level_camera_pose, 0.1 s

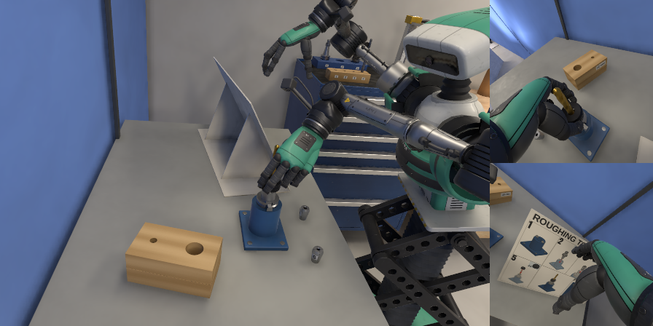R 146 242 931, 0 100 0, -99 0 -12, 96, tips 15 -12 123, 21 106 124, 4 106 125, -13 107 122, -28 104 102. L 98 398 629, -33 93 14, 42 1 91, 36, tips 16 -19 124, 23 -70 125, 6 -72 125, -10 -40 65, -21 -39 59. Base. Camera 1392, 6 50 87, 99 -11 0
R537561483500600500401500488096t500500500i500500500m500500500r500500500l500500500 L525599407467593514542501591036t500500500i500500500m500500500r500500500l500500500 B500500500

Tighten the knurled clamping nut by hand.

L524599407477593528576500565020t501469491i499512497m500514495r500500497l500500498
